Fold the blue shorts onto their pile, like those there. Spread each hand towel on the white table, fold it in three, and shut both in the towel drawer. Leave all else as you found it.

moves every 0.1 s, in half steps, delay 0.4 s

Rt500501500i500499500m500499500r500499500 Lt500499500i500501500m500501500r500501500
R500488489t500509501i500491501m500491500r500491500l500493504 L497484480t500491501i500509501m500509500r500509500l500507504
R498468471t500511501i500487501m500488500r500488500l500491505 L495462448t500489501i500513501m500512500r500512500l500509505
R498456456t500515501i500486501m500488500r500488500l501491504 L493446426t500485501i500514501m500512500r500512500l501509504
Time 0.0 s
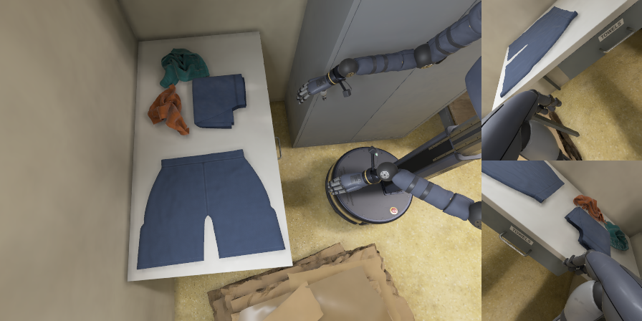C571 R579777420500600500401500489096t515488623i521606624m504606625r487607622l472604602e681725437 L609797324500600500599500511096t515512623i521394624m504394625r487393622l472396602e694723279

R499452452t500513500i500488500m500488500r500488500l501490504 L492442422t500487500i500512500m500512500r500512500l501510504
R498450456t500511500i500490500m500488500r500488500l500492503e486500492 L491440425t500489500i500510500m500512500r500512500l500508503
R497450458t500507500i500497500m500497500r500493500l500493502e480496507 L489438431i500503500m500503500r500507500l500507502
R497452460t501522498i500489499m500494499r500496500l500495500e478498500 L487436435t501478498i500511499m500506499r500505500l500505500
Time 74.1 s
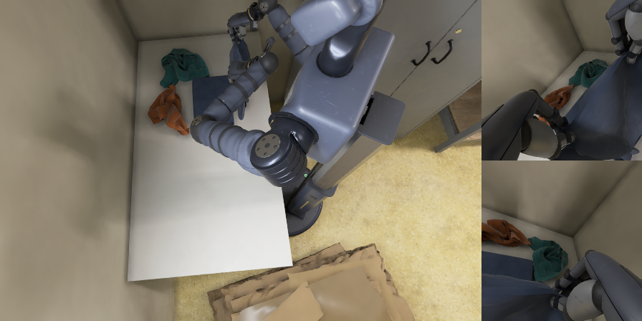C571 R490733467488599491405491531000t515533624i522548625m503549626r487547621l472549610e574725424 L494733419495599515595509469000t520463624i522447627m506449624r488453621l472451609e469695342

hold
hold
R500508500e498510499 L500508500e499506502
R500524500e498526499 L500524500e499522502
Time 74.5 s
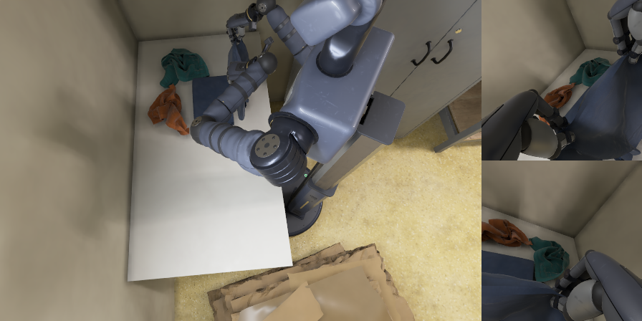C571 R489733467488599491405491530000t515533624i522548625m503549626r487547621l472549610e574725424 L494733419495599514595509470000t520463624i522447627m506449624r488453621l472451609e469695342

R500538500e500538500 L501540498e500538500
R500544500e502542501 L500546500e501544498
R500544500e500542500 L500544500e500542500
R500534500e497540503 L501534498e497538501
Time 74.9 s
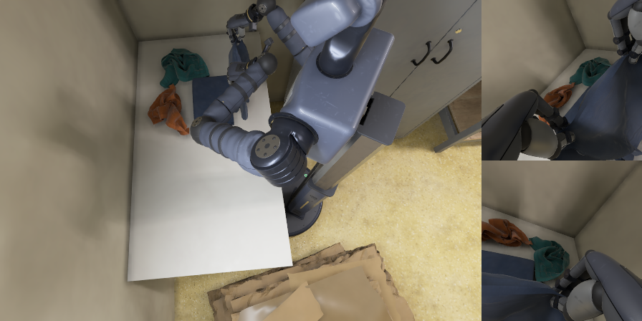C571 R489735467488599491405491530000t515533624i522548625m503549626r487547621l472549610e574725424 L494735419495599514595509470000t520463624i522447627m506449624r488453621l472451609e469696342

R500518500e497526503 L501516498e497524501
hold
hold
hold
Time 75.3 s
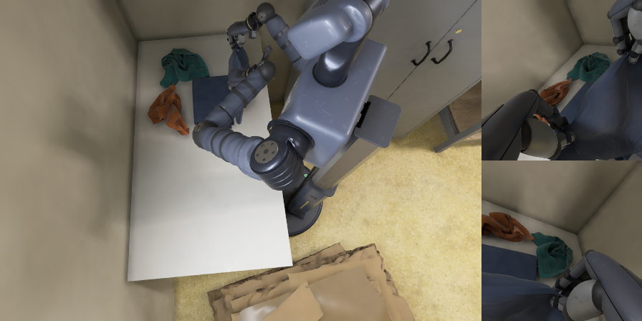C571 R489745467488599491405491530000t515533624i522548625m503549626r487547621l472549610e574734423 L494745419495599514595509470000t520463624i522447627m506449624r488453621l472451609e469704342

hold
hold
hold
R498500499 L498502499
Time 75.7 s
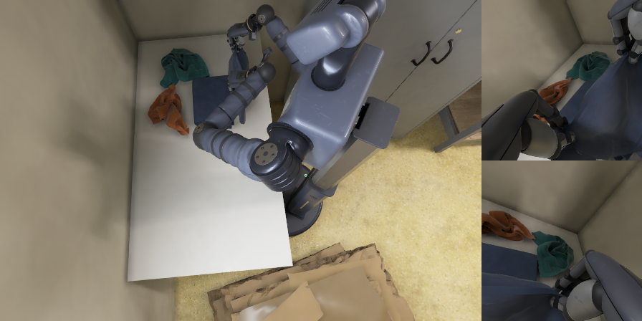C571 R489746467488599491405491530000t515533624i522548625m503549626r487547621l472549610e574737424 L494746419495599514595509470000t520463624i522447627m506449624r488453621l472451609e469707342

R488504497498496499500 L486506497499496497500
R476510495497494497500 L474510494499494497500
R470512495498492495500 L468512494499492497500
R467512496500492496500 L467514496500492496500
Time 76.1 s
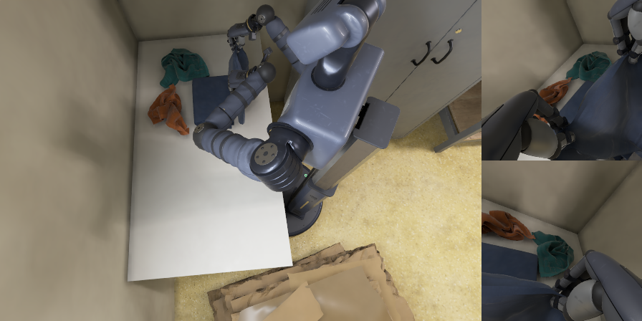C571 R489746467488599491405491530000t515533624i522548625m503549626r487547621l472549610e574737424 L494746419495599514595509470000t520463624i522447627m506449624r488453621l472451609e469707342

R469514496499492497500 L470514495500494496500
R470516495499494497500 L472514493499494497500
R472516495499494497500 L472516495499494497500
R472516495499494497500 L470518495500494496500
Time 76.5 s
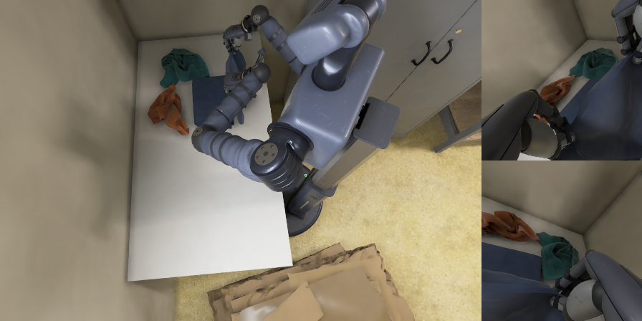C571 R484748466491599489403494525000t515533624i522548625m503549626r487547621l472549610e570737426 L488748418497599513597507475000t520463624i522447627m506449624r488453621l472451609e468708340

R472518495499496497500 L470518495
R470518495500496496500 L472518495499496497500e490496487
R470518495501496498500 L472518495499494497500
R471516497500496500500 L472516495
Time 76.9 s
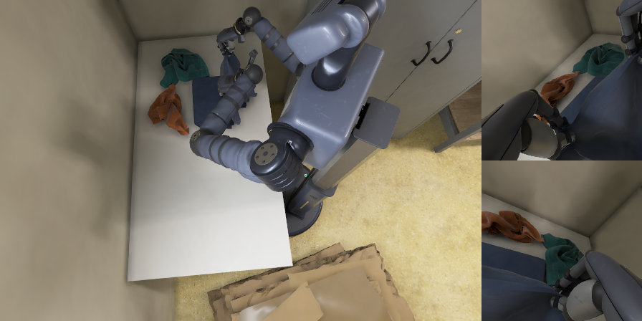C571 R478752465494599488402496521000t515533624i522548625m503549626r487547621l472549610e566736428 L482752417499599513598504479000t520463624i522447627m506449624r488453621l472451609e466709336

R473516498501496498500 L472516495501496498500
R471516497501496498500 L470516495
R472518495 L470518495500496500500
R472516495500496500500 L472516495500496500500
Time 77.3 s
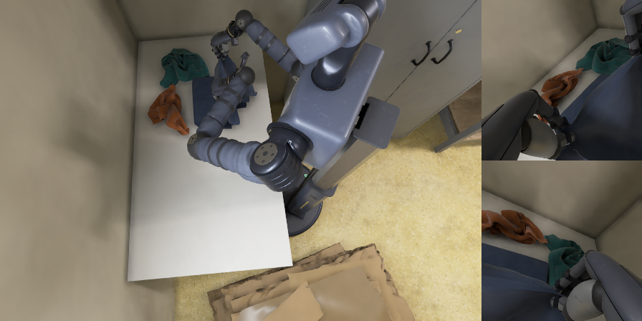C571 R471756464496599488402498518000t515533624i522548625m503549626r487547621l472549610e561734428 L476756416501599512598501483000t520463624i522447627m506449624r488453621l472451609e465709334

R470516495500496500500e483492510 L472516495501496498500
R472514495500496500500e487490521 L474516496501496498500
R485510500e495494517 L482510497
R496502500500500500500e499498508
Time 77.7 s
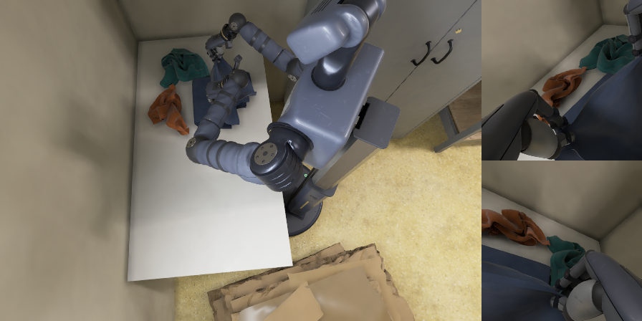C571 R465760464498599488401500515000t515533624i522548625m503549626r487547621l472549610e556733429 L469760415501599512599501485000t520463624i522447627m506449624r488453621l472451609e464709331

hold
hold
hold
hold
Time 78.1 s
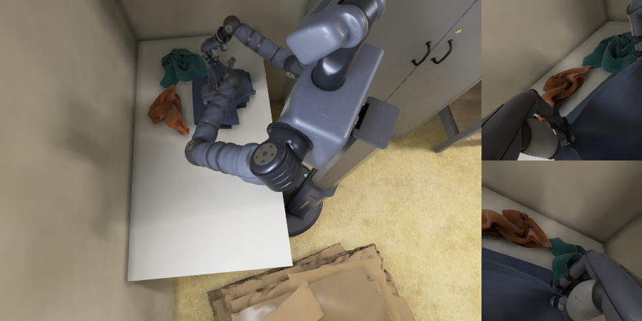C571 R460762463498599487401500513000t515533624i522548625m503549626r487547621l472549610e553732432 L465762415502599512599500487000t520463624i522447627m506449624r488453621l472451609e463710329

hold
R486506499 L486506499
R473512498 L474512496
R465514495 L465514495500498500500
R465516495500498500500 L465516495e491492494
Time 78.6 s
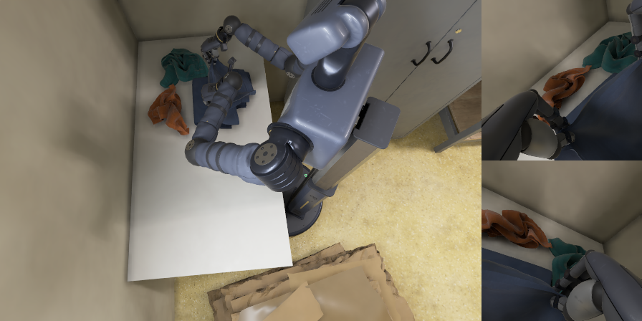C571 R460762463498599487401500513000t515533624i522548625m503549626r487547621l472549610e554732432 L465762415502599512599500487000t520463624i522447627m506449624r488453621l472451609e463710329

R467516496e479488509 L467516496
R471516497e484486519 L470516495
R473518498e481488514 L472518495
R471518497500498500500t506545475 L471518497500498500500
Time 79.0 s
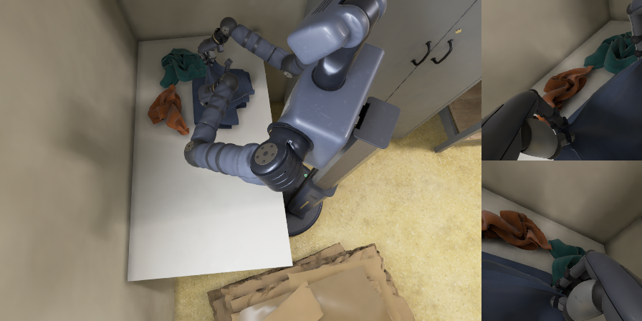C571 R456764463498599487401500513000t515533624i522548625m503549626r487547621l472549610e550731432 L460764414502599512599500488000t520463624i522447627m506449624r488453621l472451609e462709328

R472520495 L470520495
R472520495e476486506 L472522495
R472522495501500498500e477482515 L472522495501498498500
R473522498e473482513 L473522498499498497500
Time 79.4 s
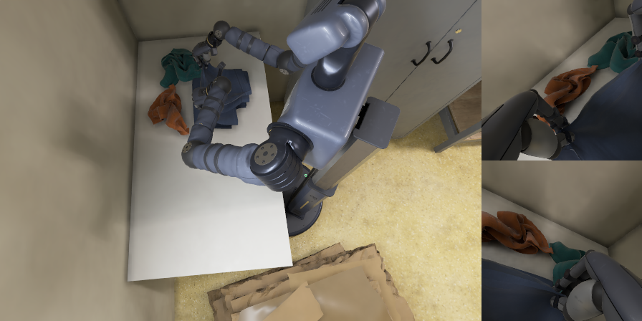C571 R449768462498599487401500512000t515533624i522548625m503549626r487547621l472549610e545728434 L454768414502599512599500488000t520463624i522447627m506449624r488453621l472451609e461708326

R473524498501498498500e472482511 L473524498
R474524496e471480512 L473524498501500498500
R475526499499498497500 L475526497501498498500
R477526497 L478528496499498497500
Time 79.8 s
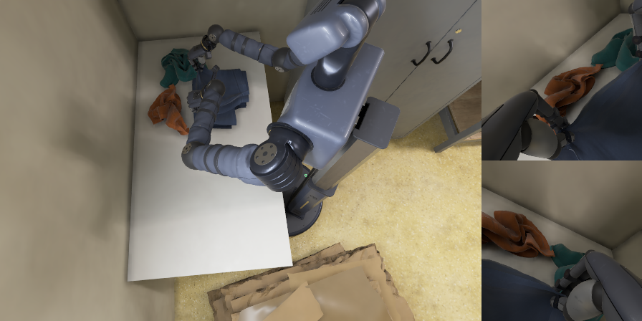C571 R443773461500599487401501511000t515533624i522548625m503549626r487547621l472549610e540725436 L447773413502599512599499489000t520463624i522447627m506449624r488453621l472451609e461709325

R480526496 L482528497
R484528498501500498500 L484528498501498498500
R486532499501498496500 L486530497501498496500
R487532499500498496500 L488532497500498496500
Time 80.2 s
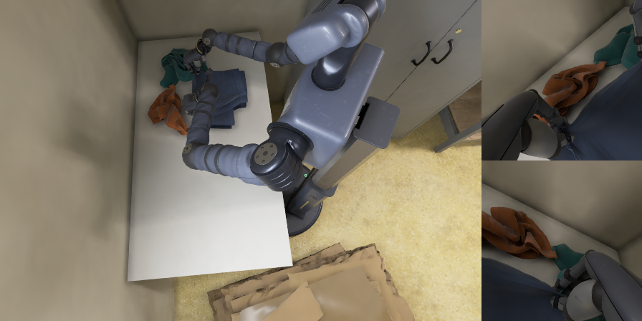C571 R437779461502599487400503510000t515533624i522548625m503549626r487547621l472549610e534721438 L442779413504599512599498490000t520463624i522447627m506449624r488453621l472451609e461709326

R488534497 L488534497500498496500
R490532498501498498500 L490534498
R496520499501498498500 L494522498
R500506500501500498500
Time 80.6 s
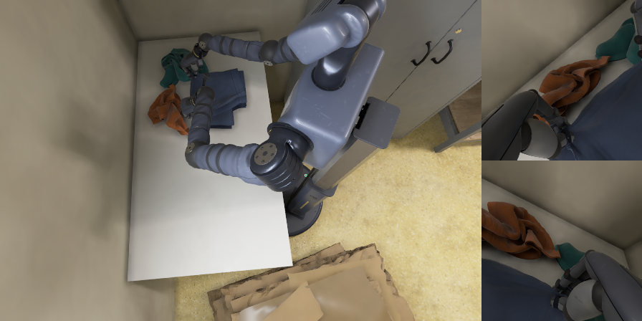C571 R433785461503599487400505509000t515533624i522548625m503549626r487547621l472549610e526716436 L438785412506599512600495491000t520463624i522447627m506449624r488453621l472451609e463711327

hold
hold
hold
Rt506544477l500501500 Lt501459477i496530485m499509495
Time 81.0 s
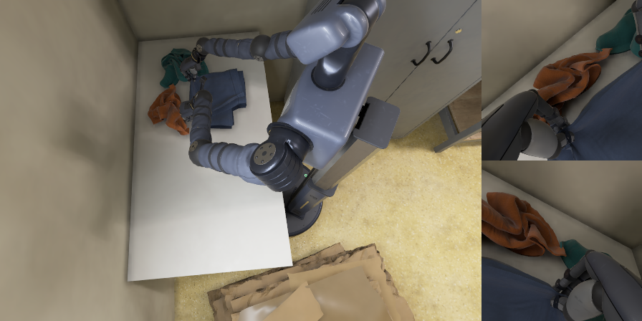C571 R431791460505599487400506507000t515534624i522548625m503549626r487547621l472549610e517709435 L436792412508599512599493492000t520463624i522447627m506449624r488453621l472451609e466712329

Rt504533485i498486493m502494495r499506501l499505501 Lt499470485i498519491m498502497r499494501l499494501
Rt501509497i499508501m501512500r499515501l498516501 L500498500t496495497i499499498m498489501r499482502l498485501
R500498500t500489500i500520500m501520499r500523501l500523500 Lt495514500i500484500m499480501r500479501l500479500
R500498500499500502500t500484500i501520500r500516500l501518499 L500498500t496519501i501482499m500481502r500485500
R498498499t500481501i501520498m500515499r501509499l501509499 L500498500t497521501i501481498m500487501r501491499
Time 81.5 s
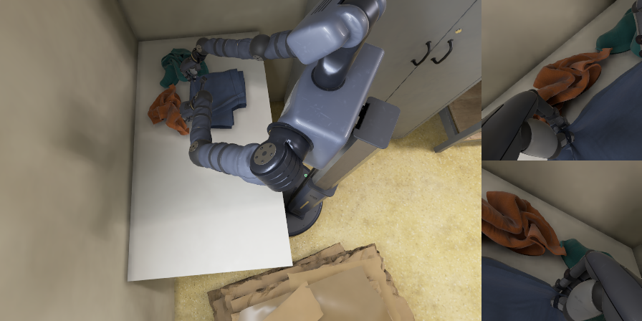C571 R432791460506599487401507508000t515534624i522549625m503549626r487547621l472549610e517708435 L436792412508599512599493492000t520463624i522447626m506449624r488453621l472451609e466712329

R500498500t500491500i500509499m500507500r501505499l501505499 L500496500t499509500i500492499m500496500r501494499l501494499
Rt500499500i500502500m500503500 L500496500499500502500t500501500i500499500
R500498500r500503500
Rm500499500 Lr500499500
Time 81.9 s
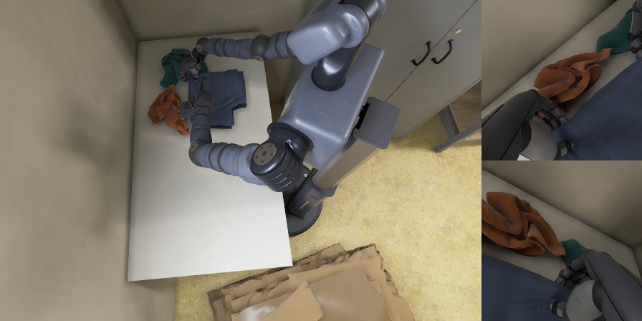C571 R432791460505599487400506508028t515525624i521568626m504568625r487568622l472571610e517709435 L436791412508599512599493492029t515475624i521431626m504430625r487432622l472431610e465712329

R500498500501500503500i500499500 L502498501502500501500i500501500l500499500
R501498498
hold
L500500500
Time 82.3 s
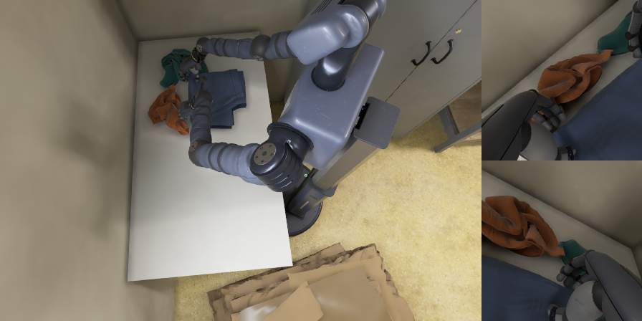C571 R431791460505599487400506508037t515521624i521573625m504573625r488572621l472574609e518709435 L436791412507599511600494492036t515479624i521427626m504428625r488428622l472426609e465712329

hold
hold
hold
R500490500 L500488500499500502500
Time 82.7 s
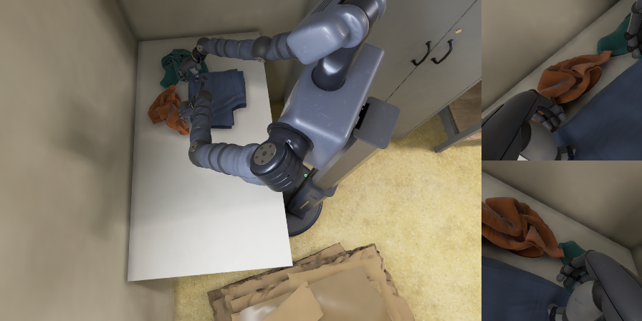C571 R431790460504599487400505508036t515521624i521572625m504572625r487572622l472574609e519711435 L436791412506599512600495492036t515478624i521428625m504428625r488427622l472425609e465712329

R500478500 L501478498e486488499
R502472501502500501500 L501472498497500501500e484486496
R502470501 L501470498497500501500
R503468499501500503500 L501468498
R503466499501500503500 L501466496499500502500
R506464500501500503500 L505464493497500503500
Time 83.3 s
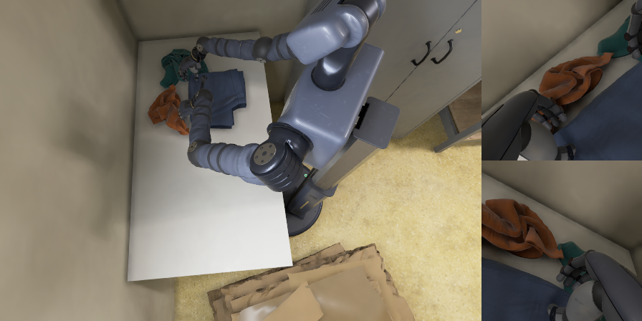C571 R431788460504599487400505508036t515521624i521572625m504572625r487572622l472574609e521712435 L436788412506599512600495492036t515478624i521428625m504428625r488427622l472425609e464711328

R508460501 L508460490497502503500
R514458503501502503500 L511456483497502503500
R517454505501502503500 L515454478497502503500e479484477
R522450504499502504500 L519452473497502503500e480484475
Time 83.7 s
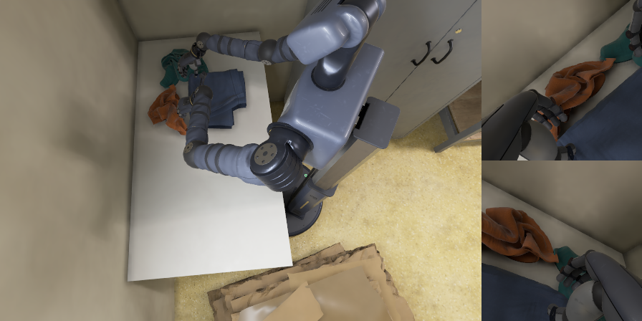C571 R432781460503599488400504508036t515521624i521572625m504572625r487572622l472574609e526716436 L436782411505599510600496492036t515478624i521428625m504428625r488427622l472425609e461709326

R521452506 L521454474e482486476
R514472503499500502500 L513470484499500502500
R504490501
hold
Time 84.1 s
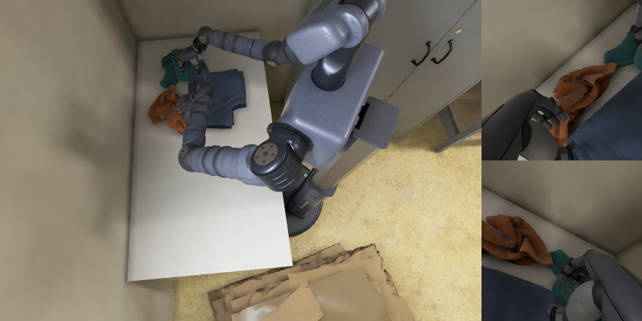C571 R434772461501599489400501509036t515521624i521572625m504572625r487572622l472574609e532719438 L438772408502600508600499491036t515478624i521428625m504428625r488427622l472425609e458707322

hold
R500500500
hold
hold
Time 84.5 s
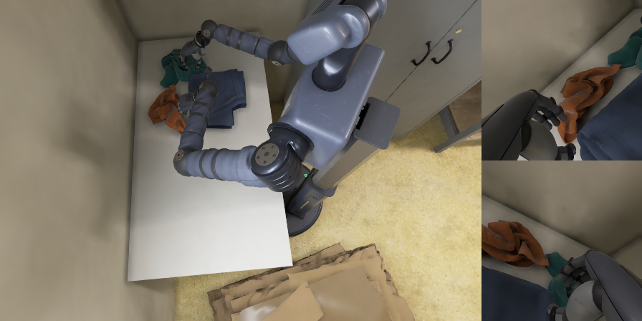C571 R437766462499599489400500509036t515521624i521572625m504572625r487572622l472574609e536721440 L441766404500600507600500491036t515478624i521428625m504428625r488427622l472425609e455705319

L502500501
hold
hold
hold
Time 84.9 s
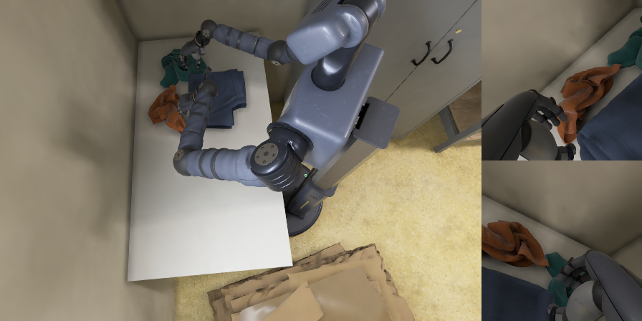C571 R437766462499599489400500509036t515521624i521572625m504572625r487572622l472574609e536721440 L441766404501600507600500491036t515478624i521428625m504428625r488427622l472425609e455705319

hold
R500498500
Re500506504 L500498500e498504499
Re500512506 Le496508500
Re500516506 Le494512500
Re500518504 Le494514500
Re499522504 Le494516500
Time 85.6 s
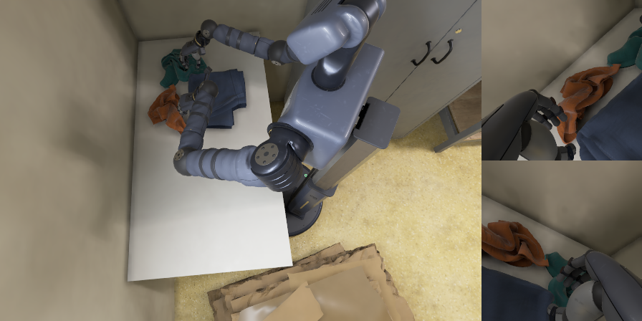C571 R437766462499599489400500509036t515521624i521572625m504572625r487572622l472574609e536721440 L441766404501600507600500491036t515478624i521428625m504428625r488427622l472425609e455705319

R500498500e498524506 Le492518499
Re499526508 L501498498e492520499
R500498500e497528507 Le491520501
Re497530507 Le491522501
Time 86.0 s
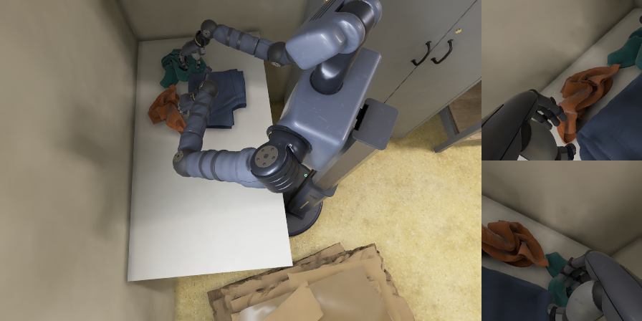C571 R437766462499599489400500509036t515521624i521572625m504572625r487572622l472574609e537724441 L441766405501600507600500491036t515478624i521428625m504428625r488427622l472425609e454707319

Re494532509 Le491524501
Re494532509 Le490526503
Re494532509 Le490524503
Re493530508 Le490524503
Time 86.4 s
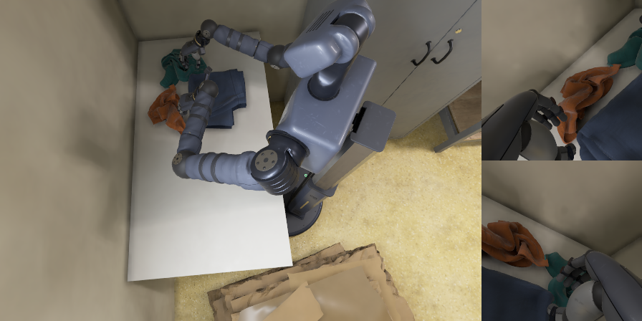C571 R437766462499599489400500509036t515521624i521572625m504572625r487572622l472574609e536730442 L441766404500600507600500491036t515478624i521428625m504428625r488427622l472425609e453712319

Re493530508 Le492524503
Re493528508 Le492524503
Re493528508 Le492524503
Re490528509 Le491524505
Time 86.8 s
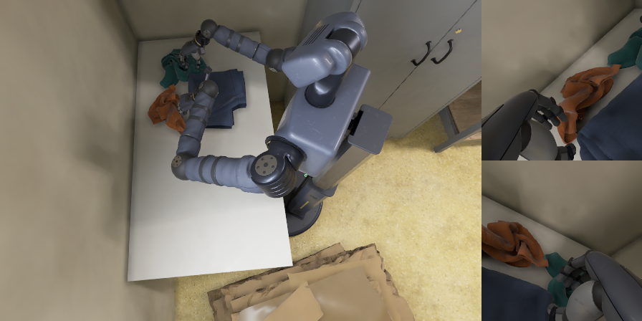C571 R437766462499599489400500509036t515521624i521572625m504572625r487572622l472574609e535737444 L441766404501600507600500491036t515478624i521428625m504428625r488427622l472425609e450717319

Re490528509 Le491524505
Re490528509 Le493524506
Re489528506 Le493524506
Re489526506 Le493524506
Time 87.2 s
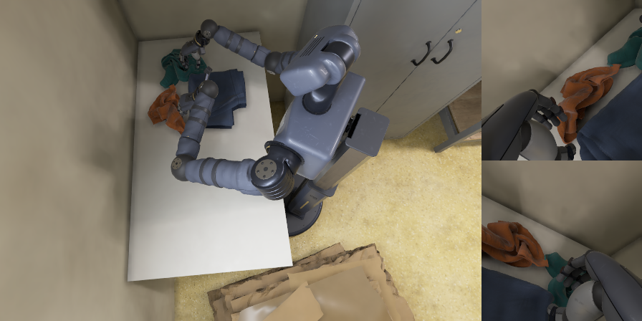C571 R437766462499599489400500509036t515521624i521572625m504572625r487572622l472574609e534743446 L441766404501600507600500491036t515478624i521428625m504428625r488427622l472425609e449722319

Re488524508 Le493522506
Re488524508 L500500500e493522506
R500500500e489524506 Le495522507
Re490520504 L500500500e495516507
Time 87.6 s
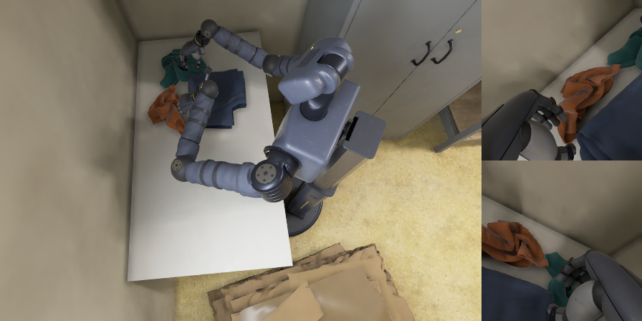C571 R437766462499599489400500509036t515521624i521572625m504572625r487572622l472574609e532749447 L441766404501600507600500491036t515478624i521428625m504428625r488427622l472425609e447727320

Re491514505 Le496512505
Re494510504 Le499510504
R501502498e495508502 Le499508504
Re497506501 L500502500
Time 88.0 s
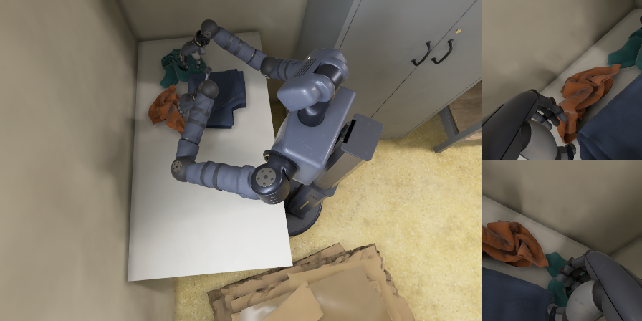C571 R437766462499599489400500509036t515521624i521572625m504572625r487572622l472574609e530755449 L441766404501600507600500491036t515478624i521428625m504428625r488427622l472425609e446732321

hold
hold
hold
B502500500
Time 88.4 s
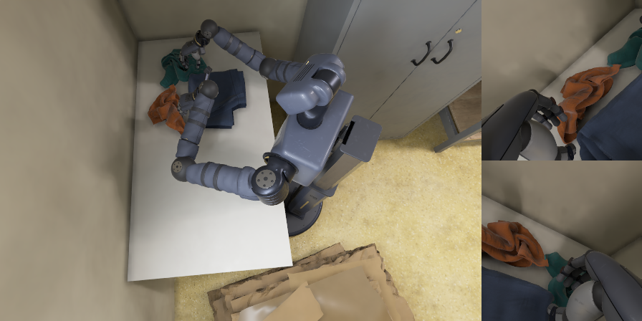C571 R437766462499599489400500509036t515521624i521572625m504572625r487572622l472574609e528757450 L441766404501600507600500491036t515478624i521428625m504428625r488427622l472425609e445734322

B511500500
B524500500
B534500500
B533500500
B520500501
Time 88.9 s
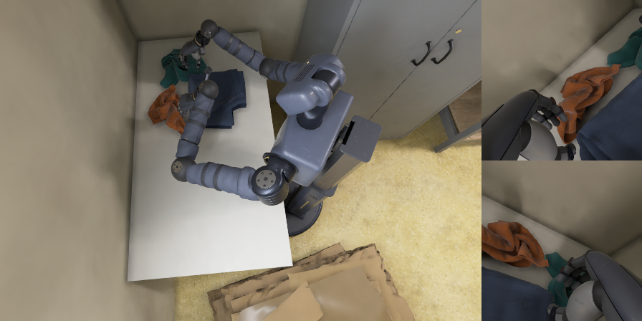C571 R437766462499599489400500509036t515521624i521572625m504572625r487572622l472574609e528758450 L441766404500600507600500491036t515478624i521428625m504428625r488427622l472425609e445735322

hold
R516488491
hold
hold
